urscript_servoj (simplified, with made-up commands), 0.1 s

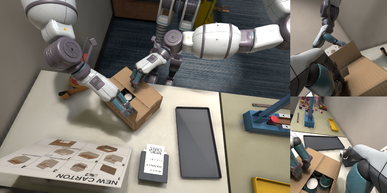R joints 114 30 -127 73 -30 40 127, 794 -93 199, -15 8 -99, 42 91 1, 119, tips 21 -35 140, 27 151 139, 6 151 140. L joints 82 39 -100 116 -10 -55 91, 673 -43 150, 48 -22 -85, -77 36 -53, 0, tips 20 -54 149, 32 -66 154, 6 -65 154. Torso joints 535. Base. Camera 1032 104 784, -44 -12 -89, -33 95 3
right: servoj([1.9973, 0.5296, -2.2140, 1.2810, -0.5212, 0.7024, 2.2128])
right: rq_move(0)
right: set_thumb([0.021, -0.035, 0.140])
right: set_index([0.027, 0.151, 0.139])
right: set_middle([0.006, 0.151, 0.140])
left: servoj([1.4262, 0.6768, -1.7369, 2.0213, -0.1673, -0.9555, 1.5833])
left: rq_move(255)
left: set_thumb([0.020, -0.054, 0.149])
left: set_index([0.032, -0.066, 0.154])
left: set_middle([0.006, -0.065, 0.154])
set_torso([0.535])
set_base([0.000, 0.000, 0.0000])

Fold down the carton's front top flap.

right: servoj([2.0018, 0.5396, -2.2280, 1.3388, -0.5341, 0.6612, 2.2257])
right: set_index([0.031, 0.150, 0.139])
left: servoj([1.4245, 0.6770, -1.7380, 2.0181, -0.1682, -0.9528, 1.5841])
left: set_thumb([0.020, -0.055, 0.148])
left: set_index([0.031, -0.063, 0.153])
left: set_middle([0.006, -0.064, 0.153])
set_base([0.000, 0.000, 0.0003])
